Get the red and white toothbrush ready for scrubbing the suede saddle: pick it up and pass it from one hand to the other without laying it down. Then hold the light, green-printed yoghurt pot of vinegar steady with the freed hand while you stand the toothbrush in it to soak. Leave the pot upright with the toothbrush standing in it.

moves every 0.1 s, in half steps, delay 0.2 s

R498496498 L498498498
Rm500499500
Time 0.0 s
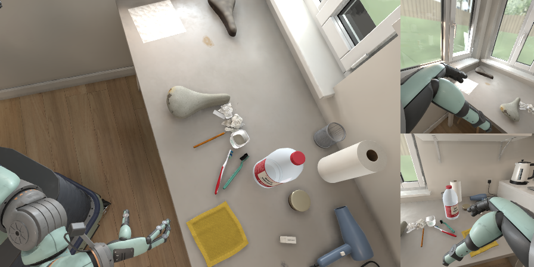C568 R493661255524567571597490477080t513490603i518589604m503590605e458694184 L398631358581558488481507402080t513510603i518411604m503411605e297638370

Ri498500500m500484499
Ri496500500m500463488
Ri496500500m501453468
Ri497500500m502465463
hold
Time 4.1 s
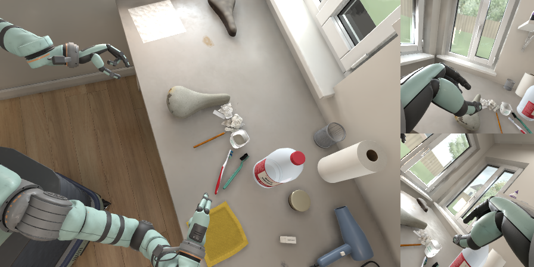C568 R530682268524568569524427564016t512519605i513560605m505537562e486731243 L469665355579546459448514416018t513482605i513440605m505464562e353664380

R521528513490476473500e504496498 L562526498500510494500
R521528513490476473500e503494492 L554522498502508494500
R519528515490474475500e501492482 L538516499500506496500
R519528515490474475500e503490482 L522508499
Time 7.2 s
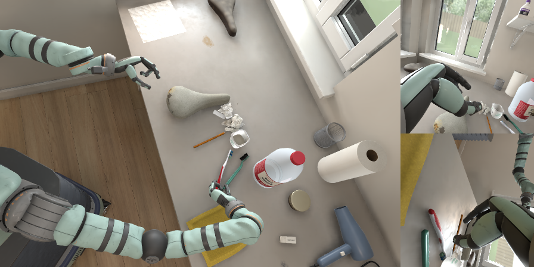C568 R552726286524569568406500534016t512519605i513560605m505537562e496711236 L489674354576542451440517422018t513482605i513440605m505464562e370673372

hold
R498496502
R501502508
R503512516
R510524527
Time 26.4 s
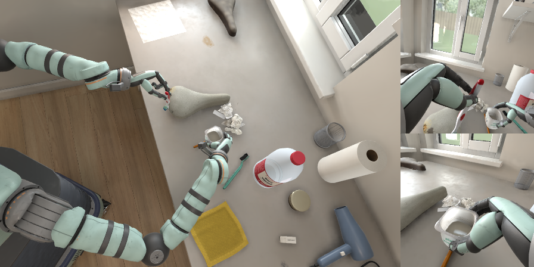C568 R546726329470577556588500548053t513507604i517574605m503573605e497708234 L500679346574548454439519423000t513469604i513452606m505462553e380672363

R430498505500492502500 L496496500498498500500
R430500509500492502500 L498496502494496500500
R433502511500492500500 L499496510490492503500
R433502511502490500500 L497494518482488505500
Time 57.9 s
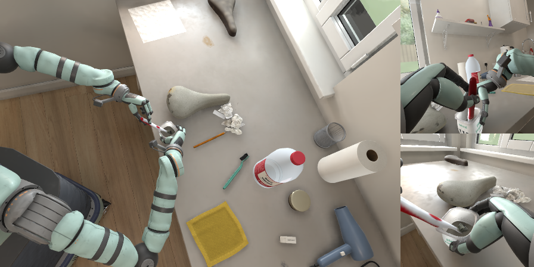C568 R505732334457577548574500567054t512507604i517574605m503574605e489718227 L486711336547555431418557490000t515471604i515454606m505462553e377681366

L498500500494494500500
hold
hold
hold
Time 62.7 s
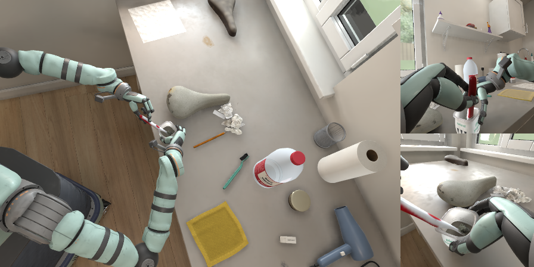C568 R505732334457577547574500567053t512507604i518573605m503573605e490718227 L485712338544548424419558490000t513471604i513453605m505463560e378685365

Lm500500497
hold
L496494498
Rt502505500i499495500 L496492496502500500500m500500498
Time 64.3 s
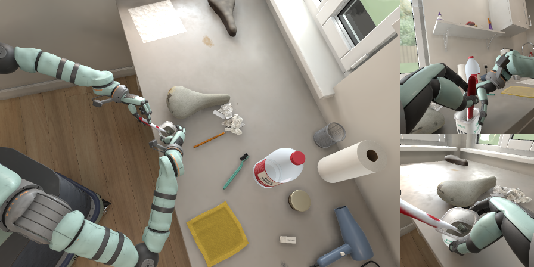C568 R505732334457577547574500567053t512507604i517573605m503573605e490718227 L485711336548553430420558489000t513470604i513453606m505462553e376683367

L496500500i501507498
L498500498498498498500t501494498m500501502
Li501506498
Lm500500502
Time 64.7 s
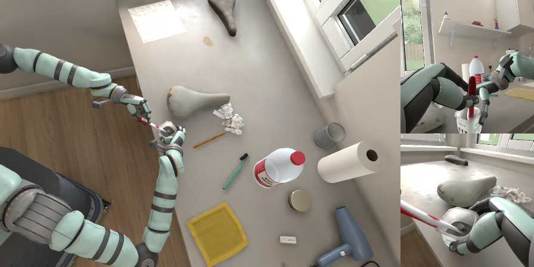C568 R505732334457577547574500567053t512507604i517573605m503573605e490718227 L485712336551550430420557482001t513471605i513453606m505462553e374686369

Lm500500502
hold
L496494498t501495498
L494492498i501505498m500500501
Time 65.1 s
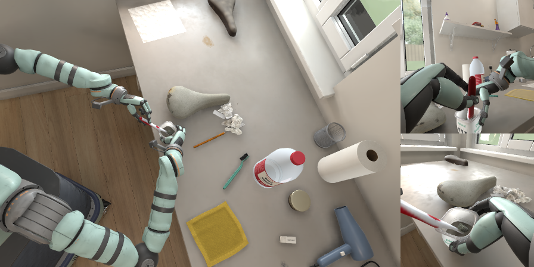C568 R505732334457577547574500567053t512507604i517573605m503573605e490718227 L485712336552549430421558482001t513471605i513452606m505463555e374687369

Lt501495499
L496494498502500500500
L496494498504502500500
L496496498506504500500
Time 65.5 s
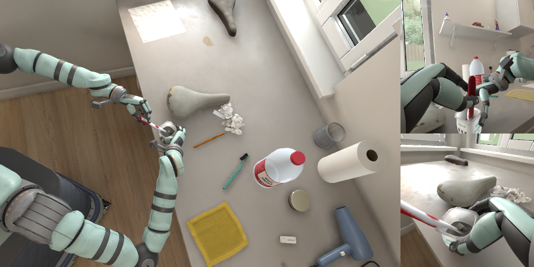C568 R505732334457577547574500567053t512507604i517573605m503573605e490718227 L484711336552549430421558482001t513471604i514453606m505463557e373686369

L498496498
hold
L498498498502500500500
hold
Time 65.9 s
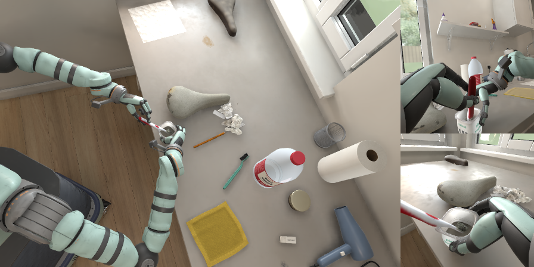C568 R505732334457577547574500567053t512507604i517573605m503573605e490718227 L485711336551551431420559485001t513471605i514452605m505463557e374685369

L498498498
L498500498
hold
Rt502505500m500500501
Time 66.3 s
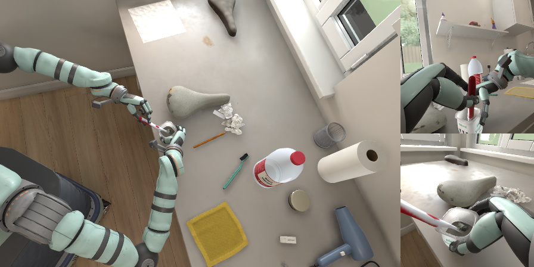C568 R505732334457577547574500567053t512507604i517573605m503573605e490718227 L485711336551552431420559486001t514471605i514452605m505463557e374684368

hold
hold
Lt500497499i500503499
Lt500501500i500501500
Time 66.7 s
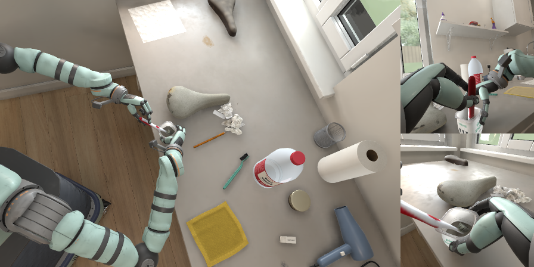C568 R505732334457577547574500567054t513507604i517573605m503574605e490718227 L485712336551552431420559486001t514471605i514452606m505463557e374685368

Li500499500
Lt500502500i500498500
Lt500502500i500497500
Lt500503500i500497500
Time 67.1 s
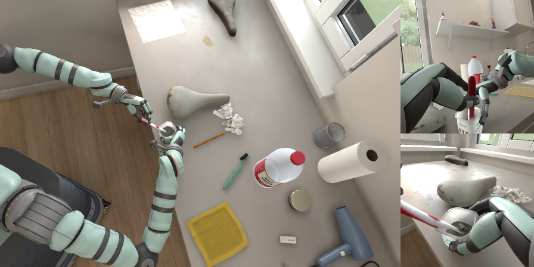C568 R505732334457577547574500567054t513507604i517573605m503574606e489718227 L485712336551552431420559486002t513472605i513452606m505463557e374685368

Lt500507500i499492500m500500502
Lt500511500i500488500m500501503
Lt500508500i500490500m500501503
Li500494500m500501503
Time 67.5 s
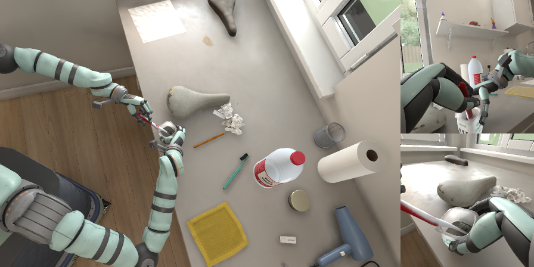C568 R505732334457577547574500567054t513507605i517573605m503574606e489718227 L485712336551552431420559486008t513476605i513448606m505463557e374685368

Rt500505500m500499500 Lm500500503
hold
hold
hold
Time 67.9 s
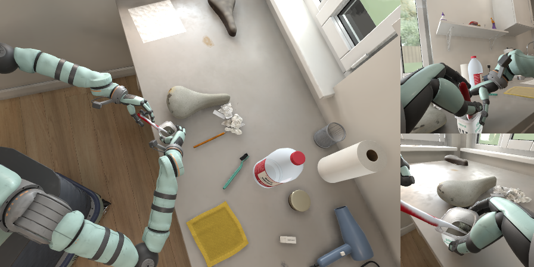C568 R505732334457577547574500567054t513507605i517573605m503574606e490718227 L485712336551552431420559486020t513483605i513438606m505464561e374685368

hold
hold
L496496500496498500500t500496499i500504499
L494498502490498499500t500494499i500506499m500500498
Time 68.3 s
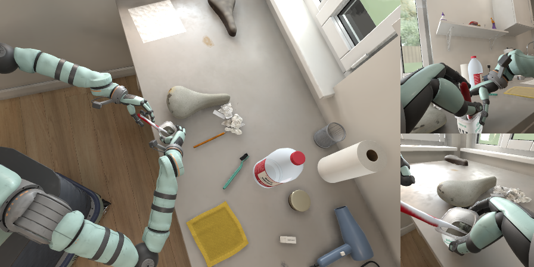C568 R505732334457577547574500567053t513507604i517573605m503573606e490718227 L485712336551552431420559486020t513484605i513437606m505464562e374685368

L490500505484494495500t500497500i500502500m500499500
L488502507477492491500t500496500i500503500m500500498
L489504511475490492500t500501500i500499500m500500501
L491502509478492493500
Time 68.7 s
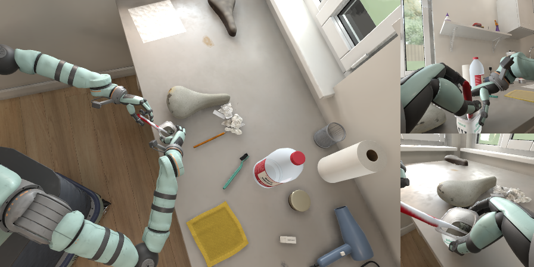C568 R505732334457577547574500567053t513507604i517573605m503573606e490718227 L484712336553546429421558480014t513480604i513442605m505464561e373688369

L492500505484494495500
hold
L496498500496500498500
Lt500501500
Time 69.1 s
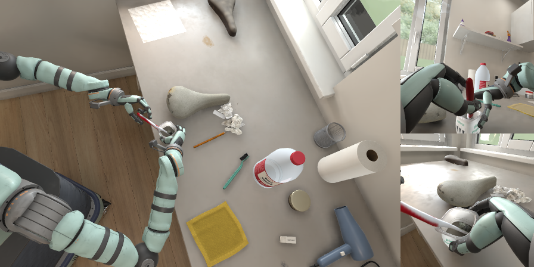C568 R505732334457577547574500567053t513507604i517573605m503573606e490718227 L483713339559532426426558466015t513480604i513441605m505464562e369699369

L496496498500500500500
hold
hold
L496494500t500504500i500496500
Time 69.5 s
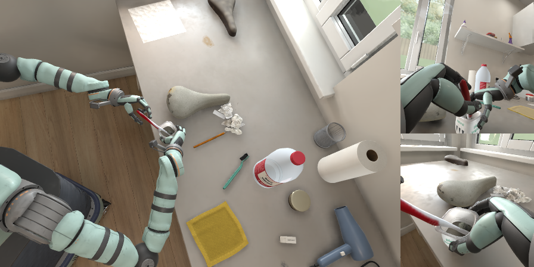C568 R505732334457577547574500567053t513507604i517573605m503573606e490718227 L483713339559531425426557465016t513481604i513441605m505464562e369699369

L494494502t500506500i500494500
L490494507
L487492511
L485490513
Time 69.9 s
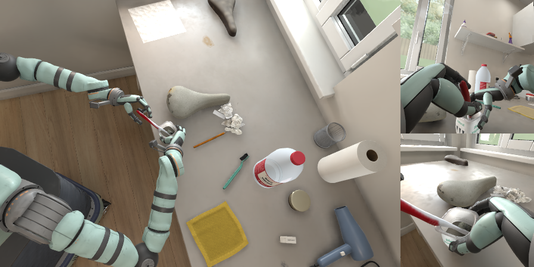C568 R505732334457577547574500567053t513507604i517573605m503573606e490718227 L483712339559531425426557465021t513484604i513437605m505464562e369699369

L481488515
L476484524
L472484530
L476486524
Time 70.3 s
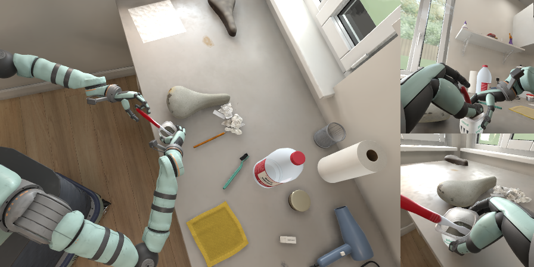C568 R505732334457577547574500567053t513507604i517573605m503573606e489718227 L480711342559531426426557465025t513487604i513435605m505464562e366698372

L483490515
hold
hold
L498496498
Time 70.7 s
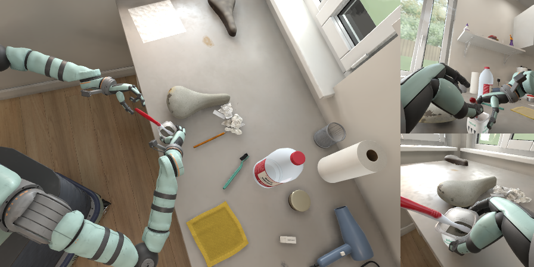C568 R505732334457577547574500567053t513507604i517573605m503573606e489718227 L476709348559531426426557465025t513487604i513435605m505464562e362695375

hold
L496494500t500497500i500502500
Rt499505500i501495500 L487492511t500496500i500503500
L479488519t500495500i500504500m500500498
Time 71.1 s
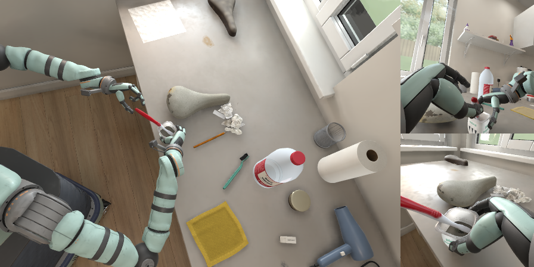C568 R505732334457577547574500567053t513507604i517573605m503573606e489718227 L476709348559531425426557465025t513487604i513435605m505464562e362695375

L478486524496498502500t500499500i499500500m499500500
L479488521492496505500t500496500i500503500m500500499
R498496498500504500500 L487492517487492509500t500501500i500499500m500500501
R498496498500506500500 L493496511481490513500
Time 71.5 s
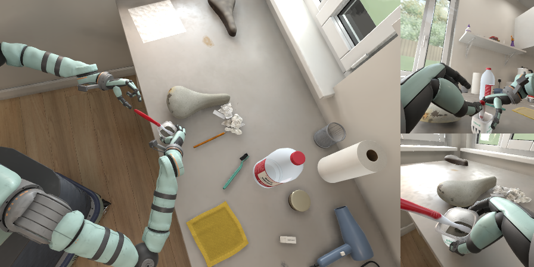C568 R505732334457577547574500567053t512507604i518573605m503574606e489718227 L472707352560530426426556464019t513483604i513438605m505464561e359693378

R496496498500510500500t502505500 L495498512477486518500i500499500
R496496498500514500500 L497500512473484520500
R496496498500516500500 L497498510473484520500
R494496496500518498500 L495498512473486520500
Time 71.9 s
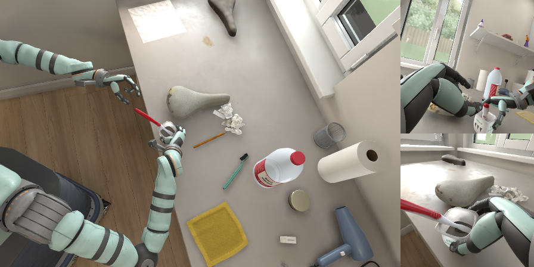C568 R505732334459577549577500563053t512507604i518573605m503573606e489718227 L471707355563526427424543451020t513483604i513437605m505464562e355694379

R496496496500520498500 L495500512473484520500
R496496498500520500500 L495500510473484520500
R494496498500520500500 L495498510473484520500e494528494
R494496498500520500500 L497498512473484520500e498520494
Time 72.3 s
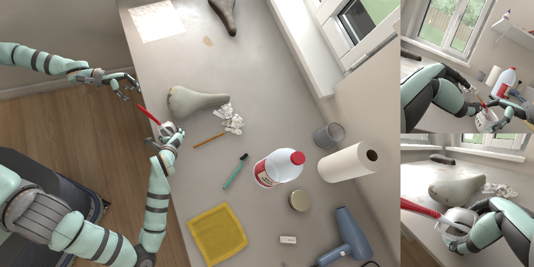C568 R505732333467577554585500552053t513507604i518573605m503573606e488720226 L471707359567521429426519435020t513484604i513437605m505464562e351699380

R494496498500520500500 L499498510473484520500
R494496496500520500500 L503502508473484520500
R494496496500520500500 L506504504471484520500
R494496498500520500500 L510504503473484520500
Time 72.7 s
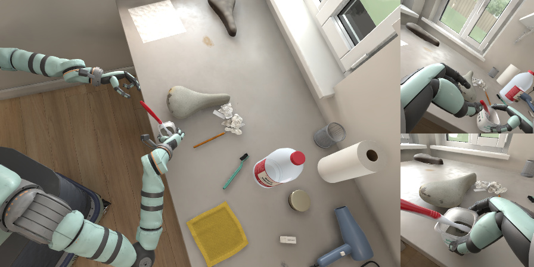C568 R504732334475577559592500538053t513507604i518573605m503573606e487723228 L471708362573518434434493426020t513484604i513437605m505464562e350704378

R496496498500520500500 L514504501473484520500
R496496498500520500500 L514506503473484520500
R494496498500520498500 L514506503473484520500
R494494500500520498500 L514504503473484520500
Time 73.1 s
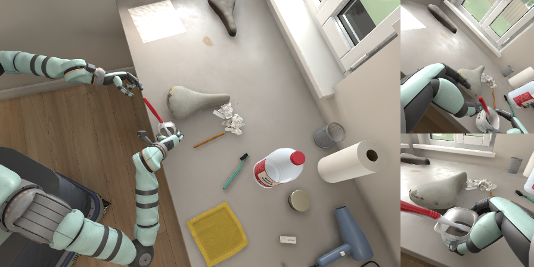C568 R504732333485577562597500524053t513507604i518573605m503573606e486726230 L474709363578516439446468422020t513484604i513437605m505464562e354706376

R494496498500518500500 L514504501473484520500
R494496498500518500500 L512506503473486520500
R494496498500520500500 L512504501475486520500
R494496500500520500500 L510504503477486518500
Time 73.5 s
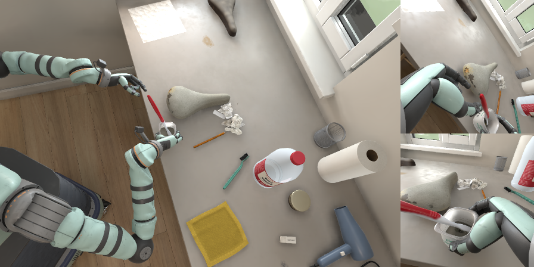C568 R503732333495577564600500509053t513507604i518573605m503573606e485729234 L478711364582516445462444426020t513484604i513437605m505464562e359703374

R494496500500520500500 L508502501483490513500
R494496500500520500500 L504500500489492509500
R494496500500518500500t501505500i499495500m500499499 L500498500494496504500
R494496498500516500500 L498496498498498502500
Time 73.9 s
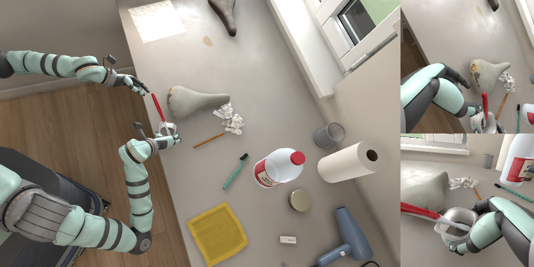C568 R503732333504577564600500493053t513507604i518573605m503573606e483733241 L481713365585518450477428434020t513484604i513437605m505464562e364700372

R496496498500510500500 L498496498
R496496500500506500500
hold
hold
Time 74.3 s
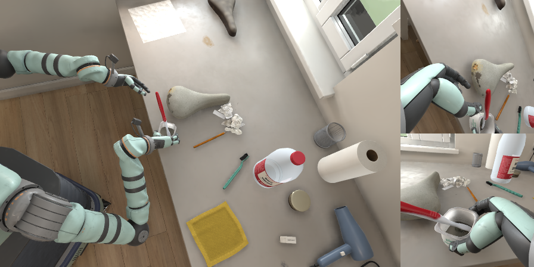C568 R503732333511577563598500482053t513507605i518573605m503573605e481737246 L481713365586518452480426436020t513484604i513437605m505464562e366699372

R498496498
hold
hold
L507498491498498502500t500499500i500501500
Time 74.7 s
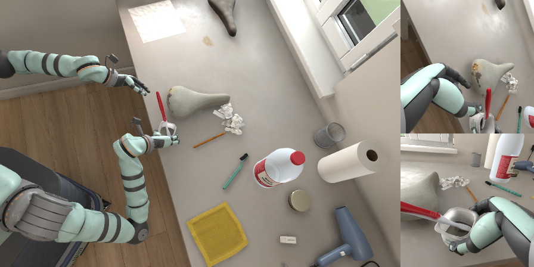C568 R502732333512577563598500481053t513507605i518573605m503573605e480738247 L481713365586519452480426436020t513484604i513437605m505464562e366699372

L521502483496494502500t500496500i500504500
L532506474494490504500t500499500i500501500e538482475
L538508469494488506500e546476469
L534506476t500502500
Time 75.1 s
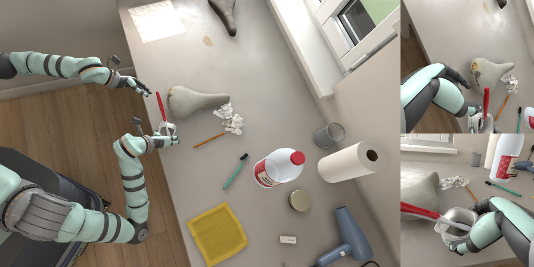C568 R502732333512577563598500481053t513507605i518573605m503573605e480738247 L484714364586519453482425437019t513482604i513438605m505464562e368698370

L527504482500496500500
L517500489
L508498493
hold
